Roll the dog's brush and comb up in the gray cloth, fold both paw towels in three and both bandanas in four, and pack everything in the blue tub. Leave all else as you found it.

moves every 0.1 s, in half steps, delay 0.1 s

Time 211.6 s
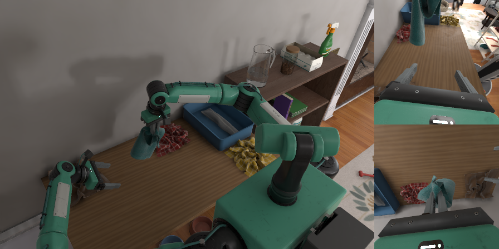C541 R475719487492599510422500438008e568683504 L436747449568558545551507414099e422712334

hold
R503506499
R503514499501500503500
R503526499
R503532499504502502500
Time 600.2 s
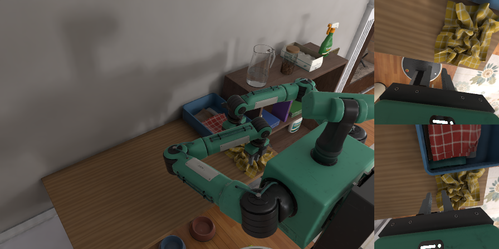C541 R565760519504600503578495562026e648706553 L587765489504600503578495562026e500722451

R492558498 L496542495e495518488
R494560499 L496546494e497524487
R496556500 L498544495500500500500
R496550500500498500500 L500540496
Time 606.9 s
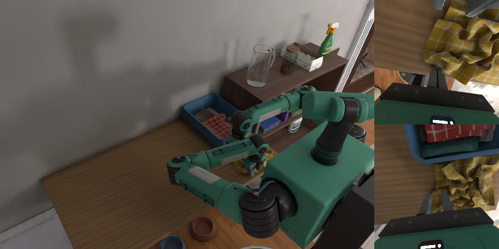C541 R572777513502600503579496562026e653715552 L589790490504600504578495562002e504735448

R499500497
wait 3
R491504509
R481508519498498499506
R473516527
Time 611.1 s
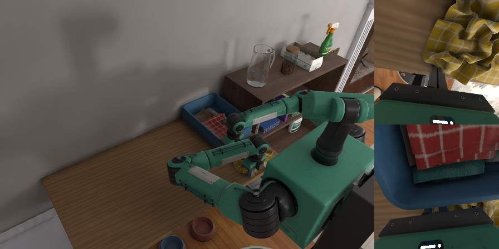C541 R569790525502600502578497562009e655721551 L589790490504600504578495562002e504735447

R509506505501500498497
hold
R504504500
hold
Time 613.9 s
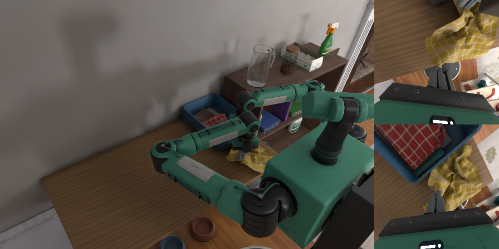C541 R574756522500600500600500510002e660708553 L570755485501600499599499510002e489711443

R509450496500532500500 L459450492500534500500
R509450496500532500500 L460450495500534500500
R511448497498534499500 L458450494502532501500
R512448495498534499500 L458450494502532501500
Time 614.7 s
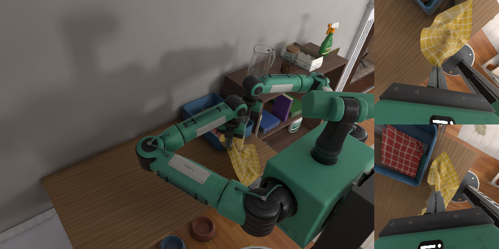C541 R578734521500600500592500462002e662698554 L553733483500600500593500463002e478694432

R509444496500532500500e507446499 L457444496500532500500e482452466
R510442494500532500500e505450498 L460444495500532500500e483448464
R510442494500532500500e502460496 L460442495500532500500e485458468
R510442494500532500500e505454496 L460442495500532500500e488460467
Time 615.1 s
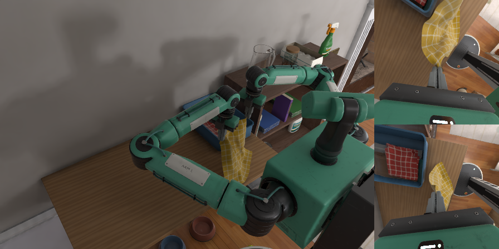C541 R579723521500600500581500441002e663688554 L544722483500600499581499442002e475684425

R508442493500532500500e506444492 L457440496500532500500e491452466
R508442493500532500500e504450493 L459442497500530500500e493460470
R507454495500524500500 L468456497502524501500e497474480
R505472496500514500500 L480472499502516501500e498480486
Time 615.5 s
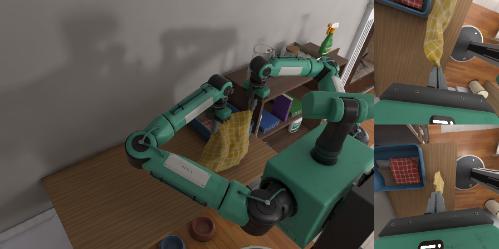C541 R581711520500600500565500424002e665678552 L535710482501600499566499425002e472675418

R502488496500508500500 L492488498e499490493
R501494498 Le501494498
hold
hold
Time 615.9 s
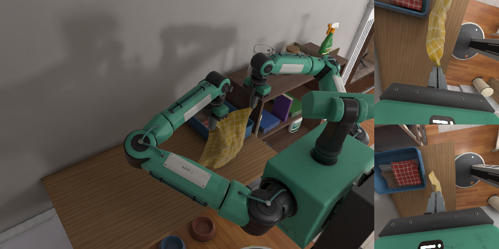C541 R581708520500600500561500421002e665675552 L533708482500600500562500422002e472672415

hold
hold
L501498498
hold
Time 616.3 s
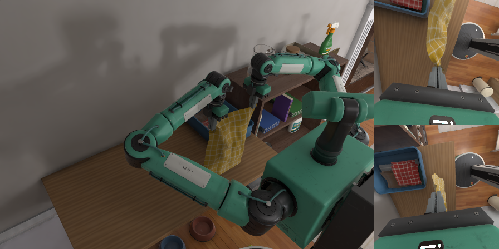C541 R581708520500600500562500421002e665675552 L533708482500600500562500422002e472672415

hold
hold
hold
hold
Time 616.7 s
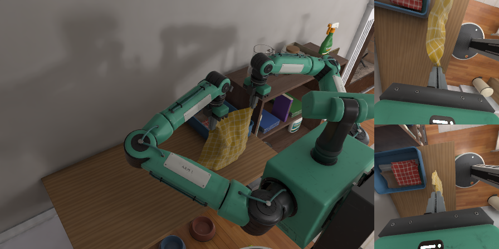C541 R581708520500600500562500421002e665675552 L533708482500600500562500422002e472672415

hold
hold
hold
hold
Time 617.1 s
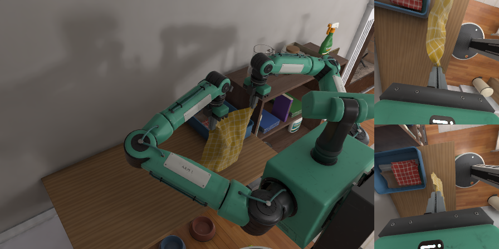C541 R581708520500600500562500421002e665675552 L533708482500600500562500422002e472672415

hold
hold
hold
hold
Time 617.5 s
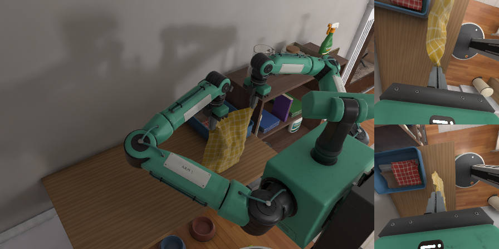C541 R581708520500600500562500421002e665675552 L533708482500600500562500422002e472672415

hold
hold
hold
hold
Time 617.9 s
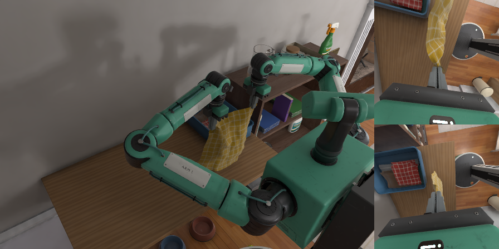C541 R581708520500600500562500421002e665675552 L533708482500600500562500422002e472672415

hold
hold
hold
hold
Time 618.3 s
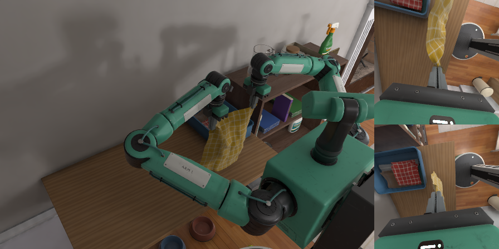C541 R581708520500600500562500421002e665675552 L533708482500600500562500422002e472672415

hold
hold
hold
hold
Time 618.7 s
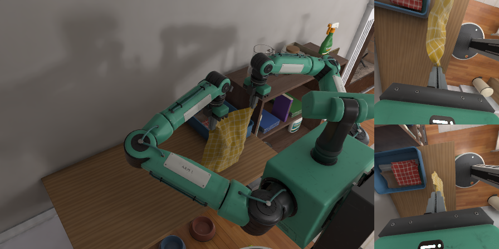C541 R581708520500600500562500421002e665675552 L533708482500600500562500422002e472672415

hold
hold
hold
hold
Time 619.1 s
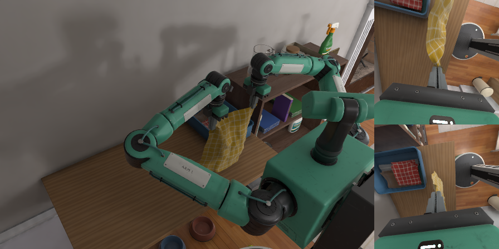C541 R581708520500600500562500421002e665675552 L533708482500600500562500422002e472672415

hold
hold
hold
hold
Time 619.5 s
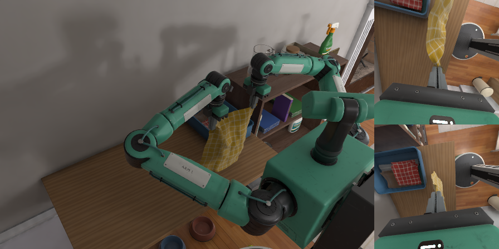C541 R581708520500600500562500421002e665675552 L533708482500600500562500422002e472672415

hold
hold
B500503500
B501513500
B501528500
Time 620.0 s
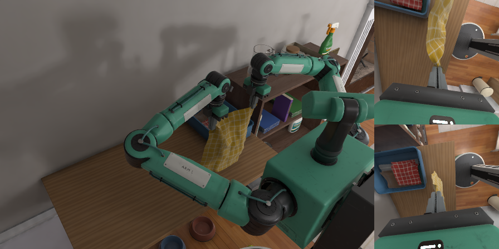C541 R581708520500600500562500421002e664675552 L533708482500600500562500422002e472672415

B502542499
B502552500
B502559500
B502562500
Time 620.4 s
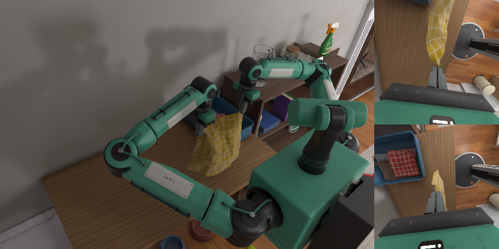C541 R568708510500600500562500421002e651675542 L520708473500600500562500422002e459672405

B503560499
B503555499
B502546500
B502535500
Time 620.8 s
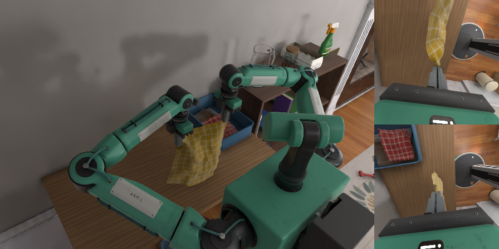C541 R546708494500600500561500421002e632675527 L498708456500600500562500422002e439672391

B501521500
hold
hold
hold
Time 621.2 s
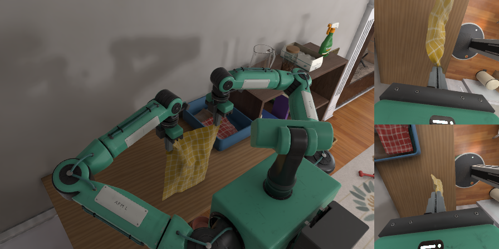C541 R540708489500600500561500421002e624675521 L491708452500600500562500422002e431672385

hold
hold
hold
hold
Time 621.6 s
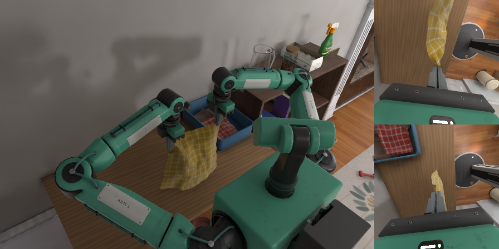C541 R540708490500600500561500421002e624675522 L492708452500600500562500422002e431672385

hold
hold
hold
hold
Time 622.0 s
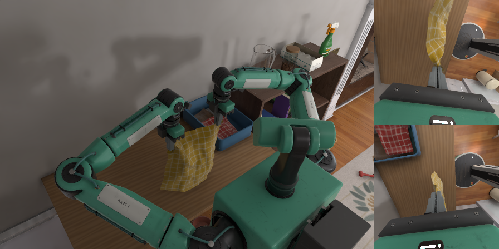C541 R540708490500600500561500421002e624675522 L492708452500600500562500422002e431672385

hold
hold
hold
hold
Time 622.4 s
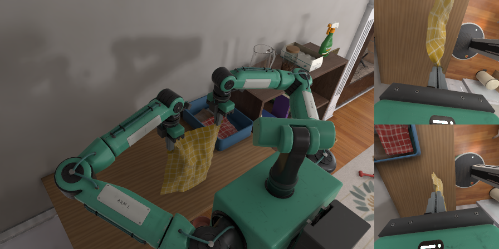C541 R540708490500600500561500421002e624675522 L492708452500600500562500422002e431672385

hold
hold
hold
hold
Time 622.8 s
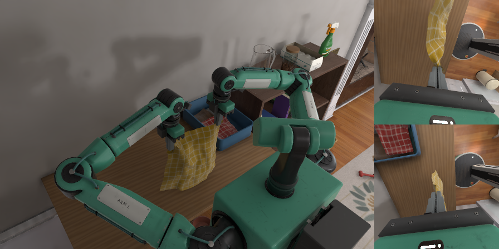C541 R540708490500600500561500421002e624675522 L492708452500600500562500422002e431672385

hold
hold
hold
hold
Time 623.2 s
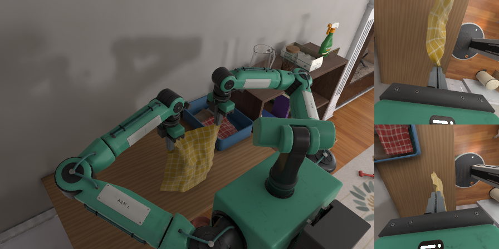C541 R540708490500600500561500421002e624675522 L492708452500600500562500422002e431672385

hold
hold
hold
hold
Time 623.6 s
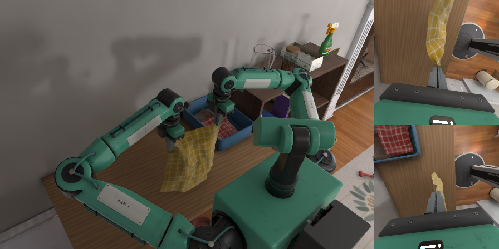C541 R540708490500600500561500421002e624675522 L492708452500600500562500422002e431672385

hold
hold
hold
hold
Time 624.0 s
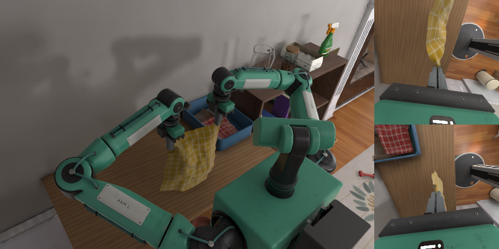C541 R540708490500600500561500421002e624675522 L492708452500600500562500422002e431672385

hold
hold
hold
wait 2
L500498496
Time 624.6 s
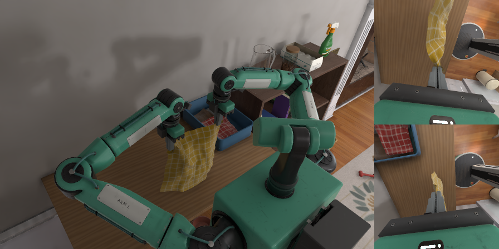C541 R540708490500600500561500421002e624675522 L492708452500600500562500422002e431672385

R501500498 L498498495
R503500499 L496498494
R503502499 L495498493
R504502500 L496498491
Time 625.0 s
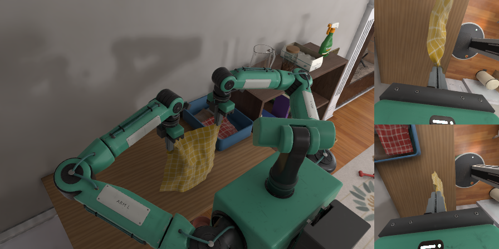C541 R541709490500600500561500421002e624676522 L492708452500600500562500422002e430672385

L496498491
R503500499500498500500 L496498491
R503502499 L496498491
L495498493
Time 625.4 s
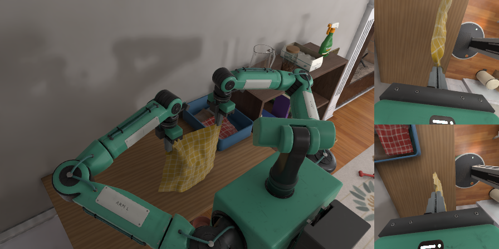C541 R541709490500600500562500422002e625676522 L490707450500600500562500422002e430672383

hold
hold
hold
hold
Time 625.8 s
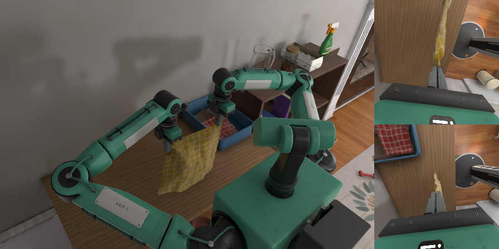C541 R541710490500600500562500422002e625676522 L490707450500600500562500422002e429672382

hold
hold
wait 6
R501502498 L499502497
R499504502 L496504498
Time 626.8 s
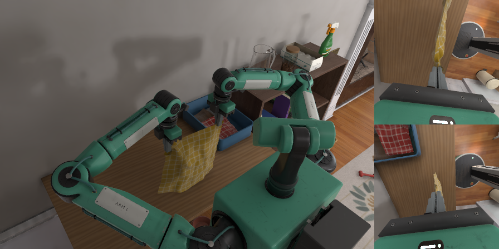C541 R541710490500600500562500422002e625676522 L490707450500600500562500422002e429672382

R497508505 L492508503
R494510508 L490510506
R490512511 L488512510
R488510514 L487510511502502501500
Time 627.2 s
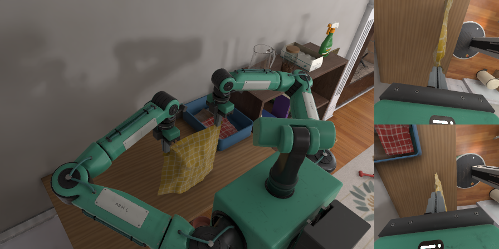C541 R540712492500600500562500422002e625678522 L488710451500600500562500422002e429674382

R487510516 L486510515
R486508518 L485508517
R485508521 L484508519
R484508523 L483508520
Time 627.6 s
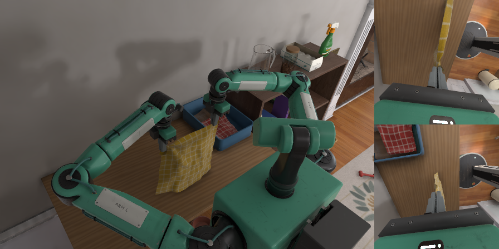C541 R538714496500600500562500422002e623679522 L485712454500600500562500421002e429676383

R484508523 L482508522
R482506522 L482508522
R482506522 L482508522
R482508522 L482508522
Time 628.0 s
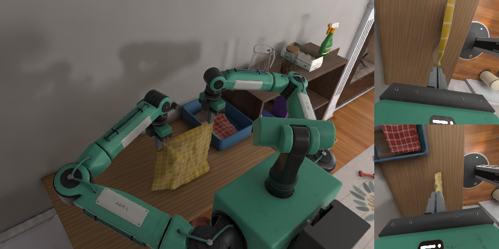C541 R533716502500600500562500422002e621681523 L480714460500600500562500421002e429677384

R482510522 L482508522
R481510524e487502500 L481510524e503502511
R481510524 L481512524
R481512524 L481512524
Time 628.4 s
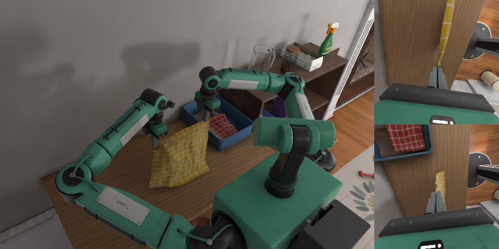C541 R529719507500600500562500422002e618682523 L476716465500600500562500421002e430678386

R481514524 L481514524
R481516524 L481516524
R481518524 L481520524
R481520524 L481520524
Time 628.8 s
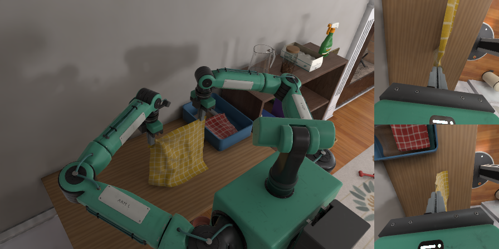C541 R525722512500600500562500422002e615683523 L472720471500600500562500421002e430680388

R479522523 L481522524
R479524523 L481524524
R481526524501500503500 L482526522
R482528522 L481528524
